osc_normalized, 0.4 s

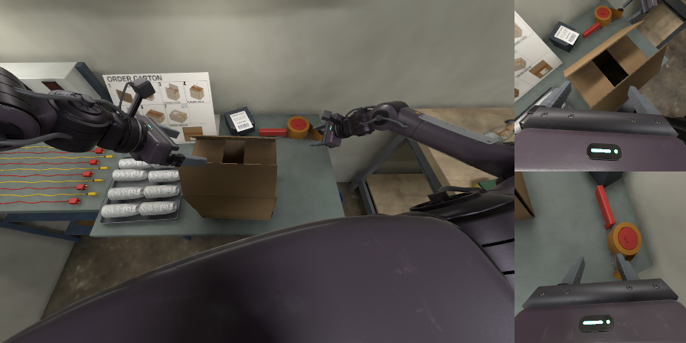R 524 -393 132, 54 26 -80, 78 -50 36, 60. L 431 61 353, 27 -52 -81, -89 -45 0, 108. Base. Head -17 60. Camera 117 -21 715, 47 -15 -87, -30 -95 0

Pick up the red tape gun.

[0.002, -0.005, -0.003, 0.000, 0.000, 0.000, -0.09, 0.002, -0.006, -0.001, 0.000, 0.000, 0.000, -0.97, 0.013, -0.350, 0.325, 0.000, 0.000]
